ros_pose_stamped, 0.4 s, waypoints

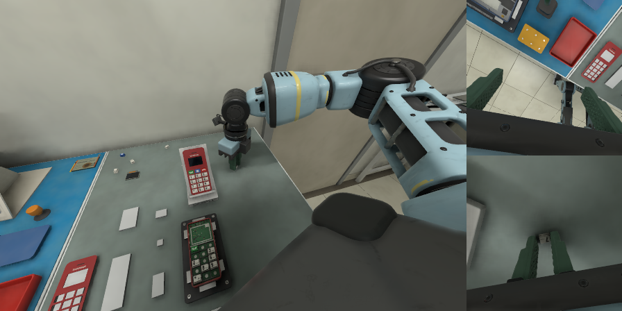R 515 -266 19, 0 0 -100, 36 -93 0, 19. L 417 364 213, 0 0 -100, 0 -100 0, 110. Base. Head -35 43. Camera 214 -47 406, 60 -42 -68, -57 -82 0
right_pose: {position: {x: 0.5148, y: -0.2656, z: 0.0193}, orientation: {x: 0.983, y: 0.185, z: -0.001, w: 0.001}}
right_gripper: {position: 0.0188}
left_pose: {position: {x: 0.4168, y: 0.3645, z: 0.2132}, orientation: {x: 1.000, y: 0.000, z: 0.000, w: 0.000}}
left_gripper: {position: 0.1100}
base: {forward: 0.0000, left: 0.0000, turn_left: 0.000}
head: {pan: -0.609, tilt: 0.751}

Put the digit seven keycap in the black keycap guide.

right_pose: {position: {x: 0.5142, y: -0.2664, z: 0.0193}, orientation: {x: 0.983, y: 0.185, z: -0.001, w: 0.001}}
right_gripper: {position: 0.0128}
base: {forward: -0.0001, left: 0.0002, turn_left: 0.000}
